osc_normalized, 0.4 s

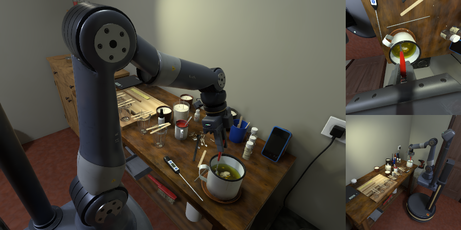R 435 -112 193, 5 -34 -94, 99 13 0, 15. Base. Camera -37 -328 618, 61 58 -54, 71 -71 4

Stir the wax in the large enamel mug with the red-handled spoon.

[0.131, -0.312, 0.001, 0.000, 0.000, 0.000, 0.85, 0.000, 0.000, 0.000]
